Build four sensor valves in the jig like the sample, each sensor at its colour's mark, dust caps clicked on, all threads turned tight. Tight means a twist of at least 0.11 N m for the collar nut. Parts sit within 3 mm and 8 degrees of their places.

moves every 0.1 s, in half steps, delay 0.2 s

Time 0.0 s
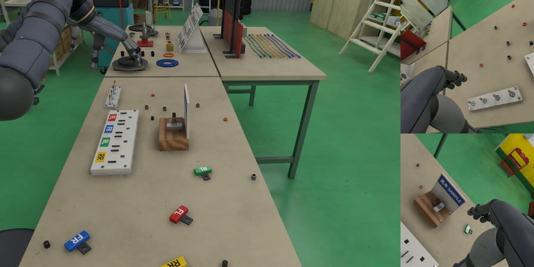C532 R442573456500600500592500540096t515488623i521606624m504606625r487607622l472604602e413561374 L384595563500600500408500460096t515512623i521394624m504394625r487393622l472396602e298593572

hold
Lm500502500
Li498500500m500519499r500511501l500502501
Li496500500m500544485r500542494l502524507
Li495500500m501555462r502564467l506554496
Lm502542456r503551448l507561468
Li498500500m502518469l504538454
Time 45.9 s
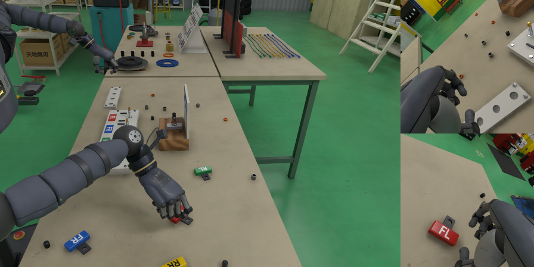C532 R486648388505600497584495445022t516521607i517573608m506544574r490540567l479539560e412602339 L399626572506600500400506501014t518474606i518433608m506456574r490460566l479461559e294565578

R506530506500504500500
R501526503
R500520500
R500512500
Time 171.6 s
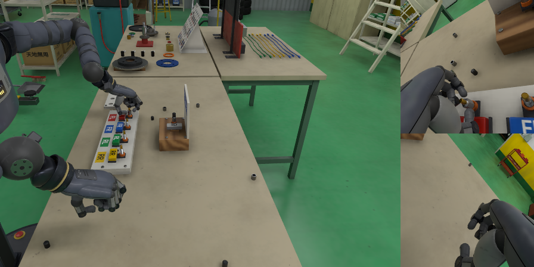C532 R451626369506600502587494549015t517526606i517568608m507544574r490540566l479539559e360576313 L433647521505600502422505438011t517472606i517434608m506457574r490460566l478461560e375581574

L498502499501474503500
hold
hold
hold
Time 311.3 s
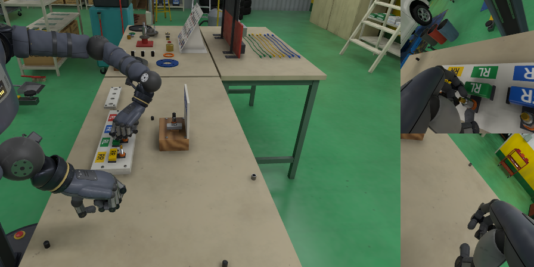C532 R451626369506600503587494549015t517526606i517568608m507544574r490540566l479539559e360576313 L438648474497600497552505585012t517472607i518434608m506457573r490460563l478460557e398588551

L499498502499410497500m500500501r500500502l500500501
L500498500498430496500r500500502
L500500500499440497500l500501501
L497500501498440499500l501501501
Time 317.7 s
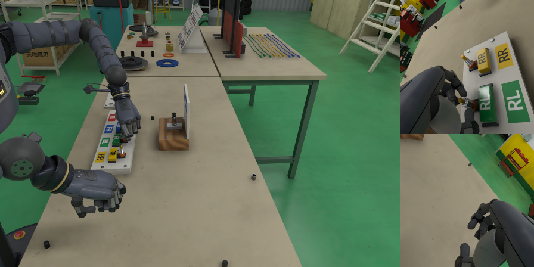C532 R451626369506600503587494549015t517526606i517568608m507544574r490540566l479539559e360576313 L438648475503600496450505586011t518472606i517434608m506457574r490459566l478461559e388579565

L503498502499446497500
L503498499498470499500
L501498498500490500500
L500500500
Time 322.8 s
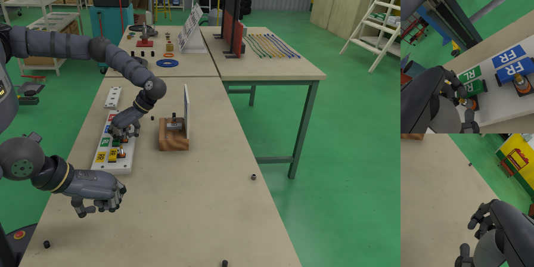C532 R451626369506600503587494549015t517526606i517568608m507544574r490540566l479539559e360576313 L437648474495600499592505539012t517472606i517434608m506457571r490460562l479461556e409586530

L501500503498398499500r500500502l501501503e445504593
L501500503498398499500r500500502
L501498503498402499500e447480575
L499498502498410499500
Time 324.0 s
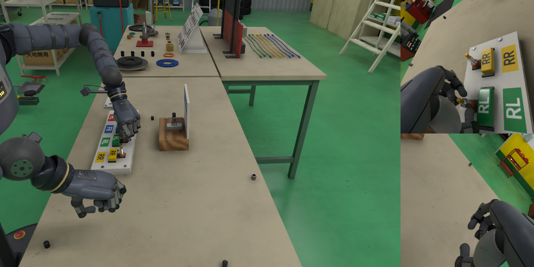C532 R451626369506600503587494549015t517526606i517568608m507544574r490540566l479539559e360577313 L438648475502600496437505578012t518472607i517434608m506456574r490459566l479461560e387582565

L502500504501440498500
L503500499501464498500
L501500498501486498500
hold
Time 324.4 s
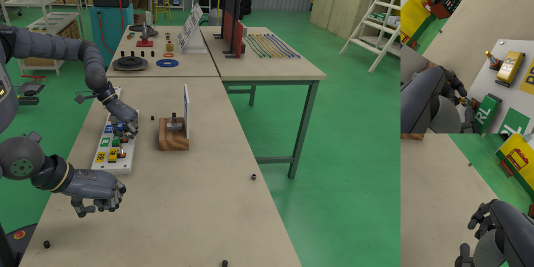C532 R451626369506600503587494549015t517526606i517568608m507544574r490540566l479539559e360576313 L438648475505600498408506539012t518472607i517434608m506456574r490459566l479461560e384600562

hold
Lt500497500i500504500
Lt500495500i501505500
Li501505500
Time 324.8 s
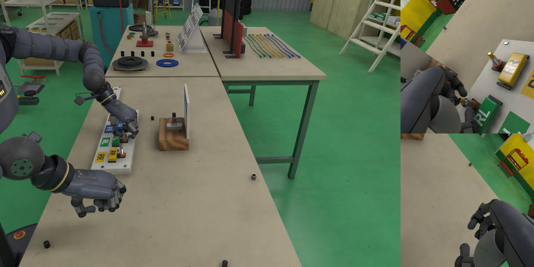C532 R451626369506600502587494549015t517526606i517568608m507544574r490540566l479539559e360576313 L438648475506600498408506538011t518472607i517435608m506456574r490459566l479461560e384600562

L499500502500504500500i501505500
L499500502500524500500i500505500
L500500500500546500500t500498500i500505500
L500502500501562503500t500500498i500502498e497456520
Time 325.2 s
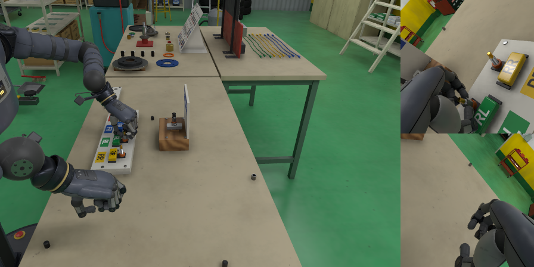C532 R451626369506600503587494549015t517526606i517568608m507544574r490540566l479539559e360576313 L438648475505600498409506541004t517467607i518440608m506456574r490459566l479461560e384600562

L500502500501570503500t500496497i501505496m500500498r500500498l500499498
L502500501499572502500t501493496i502508495m500500497r500500497l501500497
L502500501497570501500m500500497l501500497
L501498498498570499500t501491496i502509496m500500497r500500497l501500497
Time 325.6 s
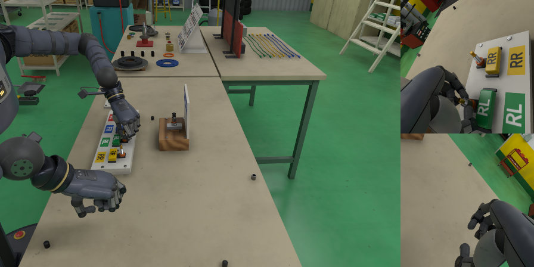C532 R451626369506600502587494549015t517526606i517568608m507544574r490540566l479539559e360577313 L438648475503600497437504578003t518467606i518442607m506456573r490459565l479461559e384592566

L501500498500572500500i501510495m500500497r500500497e522500479
L499500497499578502500m500500497l500500498
L499500497497586501500m500500497r500500497l500500498e540516454
L499500497497594501500
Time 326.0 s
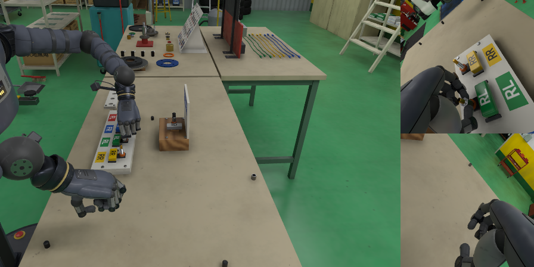C532 R451626369506600502587494549015t517526606i517568608m507544574r490540566l479539559e360577313 L438648475501600496484504599003t518467606i518442608m507456569r490460561l479461555e387589563

L499500497500602500500m500500497r500499497l500499498
L497500498500606500500e558504413
L497500498500606500500
L497500498502606501500m500499498r499499498l500499499e554484400
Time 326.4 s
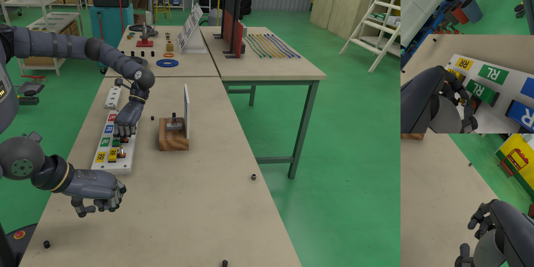C532 R451626369506600502587494549015t517526606i517568608m507544574r490540566l479539559e360577313 L438648474497600495552506585003t518467606i518442608m507456565r490459558l479460553e397592551

L497500498502606501500
L496500500502606501500
L496500500503606499500e530464417
L497500501503594499500
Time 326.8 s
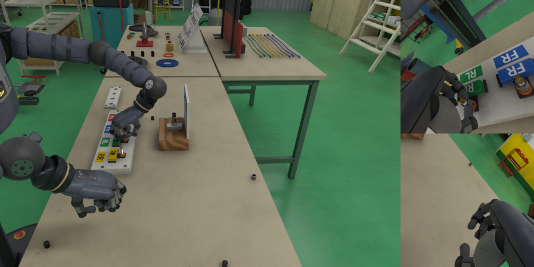C532 R451626369506600502587494549015t517526606i517568608m507544574r490540566l479539559e360577313 L437648474494600498597506525003t518467606i518442608m507455563r490458556l478459552e408590531

L498500503503574499500
L499500502503544499500
L499500502501518498500
hold
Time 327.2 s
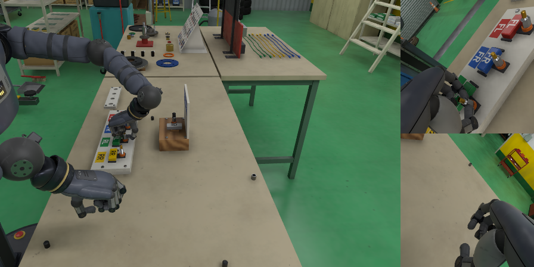C532 R451626369506600503587494549015t517526606i517568608m507544574r490540566l479539559e360577313 L437648474494600502593506465003t519467606i518442608m507455563r490458556l478459552e412585518

hold
Lt499492496i502509495r500499499l500499499
L499500502502492501500t499496498i501504498r500499500
L499500502502456501500t500501500i500499500r500501500l500500501e497490517
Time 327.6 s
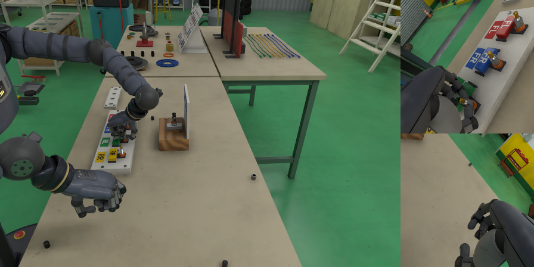C532 R451626369506600503587494549015t517526606i517568608m507544574r490540566l479539559e360577313 L437648474495600502592506461003t519467606i518442608m507455563r490458556l478459552e412585517

L502500501500418500500t500502500i499498500r500501500l500501501
L502500501498396499500t501504501i500497500e483508569
L502500501498392499500t500504500i499496500
L503498502500392500500t500505501i500494500m500501504r500500503l501501502
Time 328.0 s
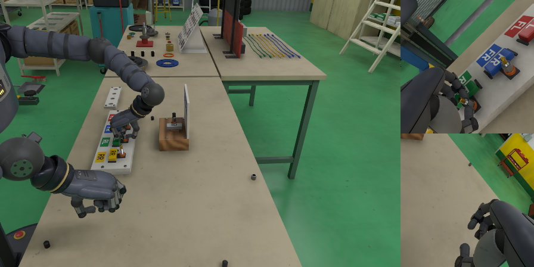C532 R451626369506600503587494549015t517526606i517568608m507544574r490540566l479539559e360576313 L437648474494600500600506500006t519468606i518440608m507455563r490459556l478459552e411584521

L502498501500390500500t499502499i499496499m500500506r500501504l501502503
L502500501500390500500m500500506r500499505l501501506e446508603
L501498503498390499500m500500506r500501505
L501498503498390499500t499499500m500501505r500501504l500500503e439486592
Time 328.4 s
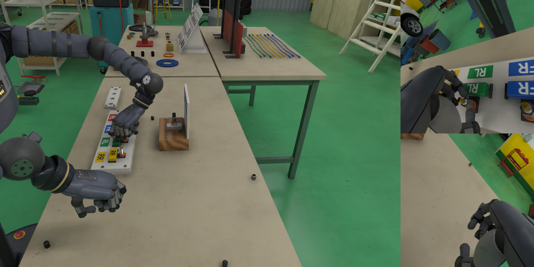C532 R451626369506600503587494549015t517526606i517568608m507544574r490540566l479539559e360576313 L437648474496600497570505572013t518473607i517435608m507456568r490459559l478460554e405588540

L501498503498394499500r500501503l500500502
L502498501498412499500m500500502r500500502e460460553
L500498500497432498500r500500502e480438530
Re500500500 L500498500499442497500l501500501e496414507
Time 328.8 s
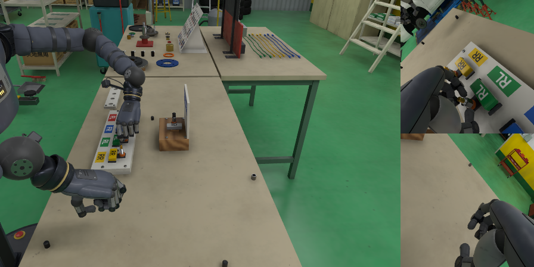C532 R451626369506600503587494549015t517526606i517568608m507544574r490540566l479539559e360576313 L438648475499600496500504600012t517472606i517434607m507457573r490460564l478461559e393585558

L500498500501446498500e507406493
L500500500500454500500e509416482
L499498502498462499500
L495500501499464502500e501474494
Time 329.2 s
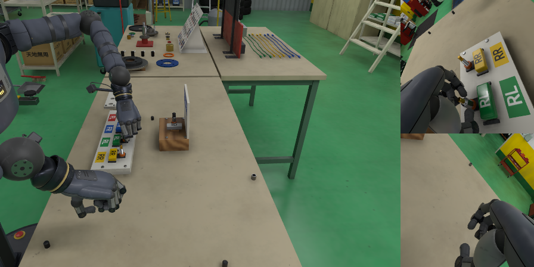C532 R451626369506600502587494549015t517526606i517568608m507544574r490540566l479539559e360576313 L438648475502600496459505591012t517472606i517434607m507456574r490460566l479461560e391569561

L497498501499464502500
L500500500500464500500
L501502503501458498500
L501500503501436498500e496566510
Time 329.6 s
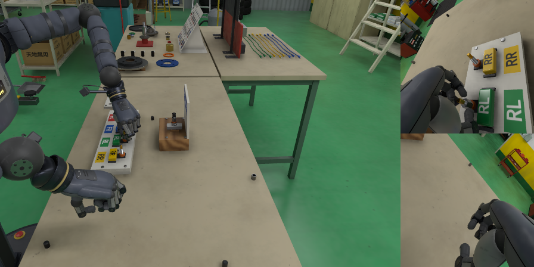C532 R451626369506600503587494549015t517526606i517568608m507544574r490540566l479539559e360576313 L438648475502600496437505577012t517472606i517434607m507456574r490460566l479461560e392563560

L499500502500412500500
L500498500501400498500e532558463
L500498500501394498500
L499500497501392498500e557544418
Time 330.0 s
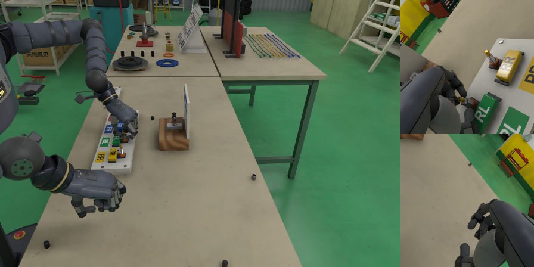C532 R451626369506600502587494549015t517526606i517568608m507544574r490540566l479539559e360576313 L438648476504600498407505536012t517472606i517434607m507456574r490460566l479461560e391576562

L498500499503392499500
L497500498504392500500e554532397
L494502499503396502500e550500399
L497500498503432499500e534480434
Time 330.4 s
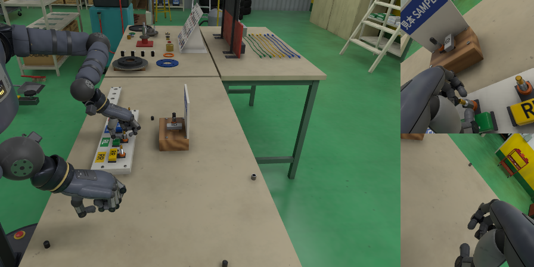C532 R451626369506600502587494549015t517526606i517568608m507544574r490540566l479539559e360576313 L438648476505600502409505459012t517472606i517434607m507456574r490460566l479461560e401587547

L498498499503472499500
hold
L499500502
hold
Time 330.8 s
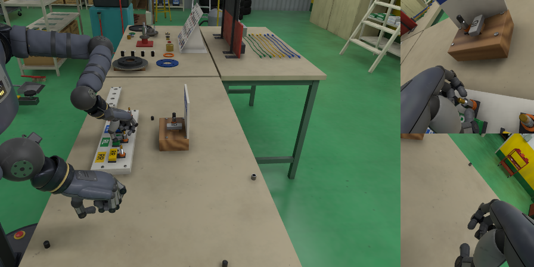C532 R451626369506600503587494549015t517526606i517568608m507544574r490540566l479539559e360576313 L437648476504600504433506426012t517472606i517434607m507456574r490460566l479461560e408586533

hold
hold
L500500500
L502500501
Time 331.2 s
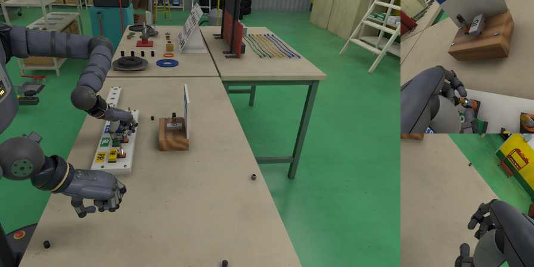C532 R451626369506600503587494549015t517526606i517568608m507544574r490540566l479539559e360576313 L437648476504600505433506426012t517472606i517434607m507456574r490460566l479461560e408586533

hold
hold
hold
Lt500495500i500505500
hold
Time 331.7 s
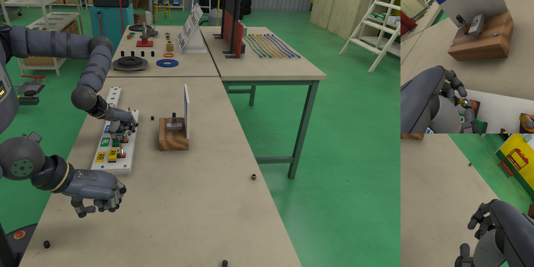C532 R451626369506600503587494549015t517526606i517568608m507544574r490540566l479539559e360576313 L437648476504600505433506426012t517472606i517434607m507456574r490460566l479461560e408586533

hold
Li500505500
Lt500503500
Li500505500
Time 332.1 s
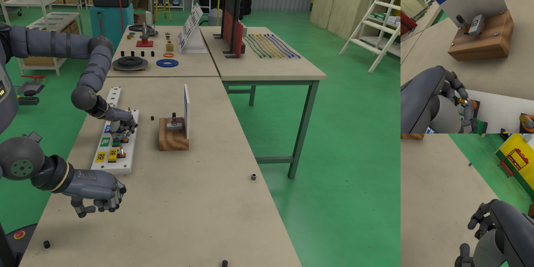C532 R451626369506600503587494549015t517526606i517568608m507544574r490540566l479539559e360576313 L437648476504600505433506426005t517468607i518439608m507456574r490460566l479461560e408586533

L500500500t501497498i501503498
Lt502486494i503511493m500500498r500499498l500500498
Lt503478488i504518487m500500497r500500497
Lt503477486i504520485m500500497l501500497
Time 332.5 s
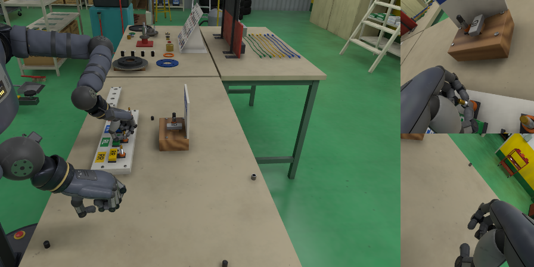C532 R451626369506600502587494549015t517526606i517568608m507544574r490540566l479539559e360576313 L437648476504600505433506426004t518468606i519443607m507456574r490460566l479461560e408586533

L500500500500504500500t503477486i503522484m500500497r500500497
L500500500499512502500t503476485m500500497r500500497l501500498
L499502502499522502500i505523483m500500497r500500497l500500498
L499504502500532500500m500500497r500500497l500500498
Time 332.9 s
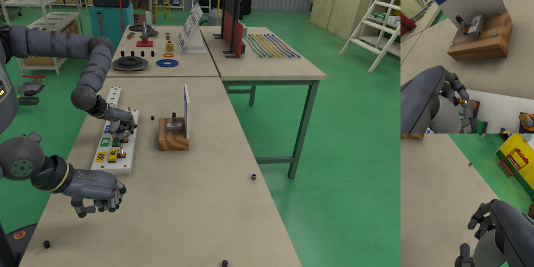C532 R451626369506600503587494549015t517526606i517568608m507544574r490540566l479539559e360576313 L437648475504600505431506428003t517467607i518442608m507456570r490460562l479461556e408586533

L501504503500538500500e490478531
L501504503500540500500t503476484m500500497r500499497l500499498
L501504503500542500500
L501504503500542500500m500500497l500499498
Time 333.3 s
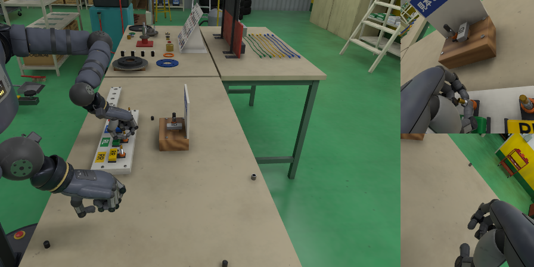C532 R450626369506600503587494549015t517526606i517568608m507544574r490540566l479539559e360576313 L437648476504600503416505446002t518466607i519442608m507456567r490460559l479460554e406583538

L501504503500542500500e483480536
L502504501500542500500i505523482m500499498r500499499l500499498
L502504501500542500500
L502504501500542500500
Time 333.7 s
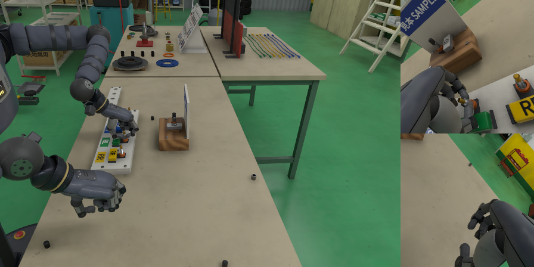C532 R450626369506600503587494549015t517526606i517568608m507544574r490540566l479539559e360576313 L438648476505600501403505477003t518466607i518442608m507456563r490459557l478459552e402578547

L503504502500542500500r499499499e478484531
L503504502500544500500
L503504502500544500500
L503504502500542500500
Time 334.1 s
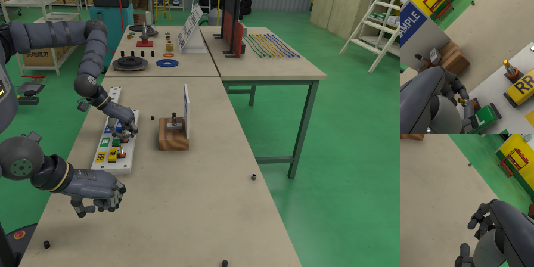C532 R450626369506600503587494549015t517526606i517568608m507544574r490540566l479539559e360576313 L438648475505600500400505504003t519467607i518442608m507455563r490458556l478458551e399575552

L503504502500542500500e480480525
L503504499498542499500
L503504499498534499500
L502504501500520500500
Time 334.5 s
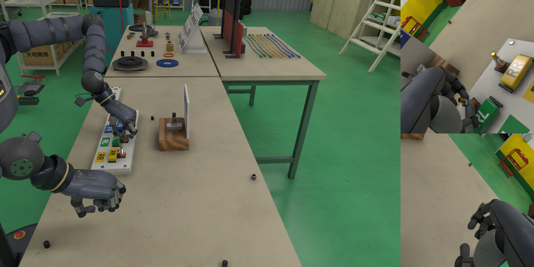C532 R450626369506600502587494549015t517526606i517568608m507544574r490540566l479539559e360576313 L438648476505600499406505534003t521467607i518442609m507455563r490458556l478458551e395572558

hold
hold
hold
Lt498486492i503515491
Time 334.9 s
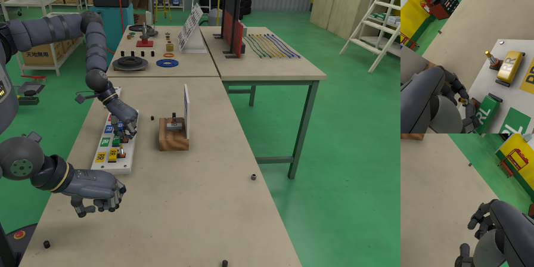C532 R451626369506600503587494549015t517526606i517568608m507544574r490540566l479539559e360576313 L438648476505600498411505545003t521467607i518442609m507455563r490458556l478458551e393569559

Lt500499499i500502499
Lt500501500i500499500
Lt500503500i499497500
Lt500504501i500496500
Lt499506500i499493499m500501502r500501502l500501501
Lt497505501m500501506r500501504l500501504
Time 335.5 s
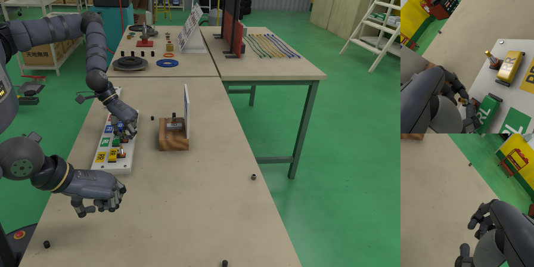C532 R451626369506600503587494549015t517526606i517568608m507544574r490540566l479539559e360576313 L438648476505600498411505545005t522468607i518440609m507455563r490458556l478458551e393569559

Lt496504500i500497499l501502506
Lt496502500m500500506r500501506
Lt496501499m500500506l500500502
Lr500501505l500500502
